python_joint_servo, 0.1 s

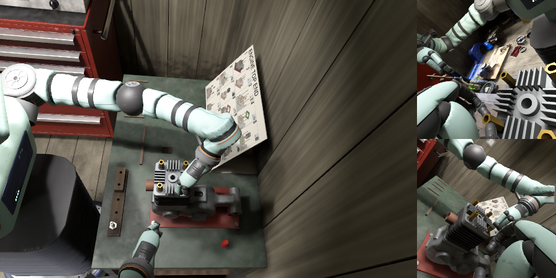R joints 70 80 -28 112 138 -78 5, 475 -187 1081, 8 20 -98, 36 91 21, 14, tips 14 20 91, 14 58 92, 6 36 62. L joints 104 19 -43 40 156 -131 -28, 555 -37 1048, -3 -5 -100, 59 80 -6, 3, tips 14 -28 90, 16 -48 93, 6 -38 52. Torso joints 180. Base. Camera 511 -332 1797, 12 51 -85, 99 -2 13
right.servo_j([1.228, 1.399, -0.487, 1.957, 2.409, -1.368, 0.093])
right.gripper.move(0.014)
right.move_thumb(0.014, 0.020, 0.091)
right.move_index(0.014, 0.058, 0.092)
right.move_middle(0.006, 0.036, 0.062)
left.servo_j([1.815, 0.329, -0.743, 0.693, 2.723, -2.284, -0.483])
left.gripper.move(0.003)
left.move_thumb(0.014, -0.028, 0.090)
left.move_index(0.016, -0.048, 0.093)
left.move_middle(0.006, -0.038, 0.052)
torso.move(0.180)
base.move(0.000, 0.000, 0.000)

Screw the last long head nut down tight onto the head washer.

right.servo_j([1.233, 1.398, -0.489, 1.957, 2.409, -1.369, 0.096])
left.servo_j([1.690, 0.433, -0.669, 1.020, 2.444, -2.009, -0.235])
left.move_thumb(0.015, -0.027, 0.090)
left.move_index(0.016, -0.049, 0.093)
left.move_middle(0.006, -0.037, 0.054)
torso.move(0.179)
